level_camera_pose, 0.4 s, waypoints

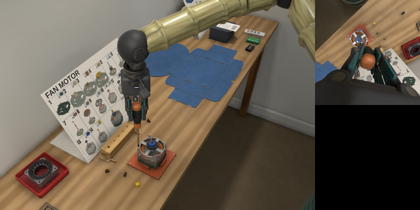R -61 664 696, -1 100 0, -99 -1 -11, 27. Camera 921, 0 68 74, 100 0 0
R485666424499600500401499489027

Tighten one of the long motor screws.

R485666424499600500441500419000
